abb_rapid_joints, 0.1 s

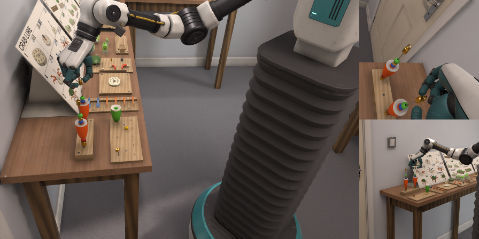R joints 34 35 75 44 -76 -22, 565 -458 182, 0 0 -100, 97 23 0, 10, tips 18 29 106, 18 65 108, 7 44 68, -10 41 61, -22 40 55. Torso joints 449. Base. Camera 949 247 691, -61 -49 -62, -68 72 10
MoveAbsJ [33.5,34.7,74.7,43.9,-76.3,-21.9], vmax, fine, tool0;
g_MoveTo 10.5;
Set_thumb [17.9,28.9,106.2];
Set_index [17.8,64.8,107.8];
Set_middle [6.7,43.9,68.5];
Set_ring [-10.1,41.3,61.1];
Set_little [-21.6,40.0,55.1];
Set_torso [449.2];
Set_base [0.0,0.0,0.0];

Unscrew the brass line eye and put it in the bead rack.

MoveAbsJ [29.6,29.7,81.2,22.0,-75.3,8.0], vmax, fine, tool0;
g_MoveTo 9.9;
Set_thumb [17.8,29.2,106.1];
Set_index [17.9,65.4,107.8];
Set_middle [5.8,43.9,74.0];
Set_ring [-10.2,40.9,63.0];
Set_little [-21.5,39.8,56.6];
Set_base [0.2,0.1,0.0];
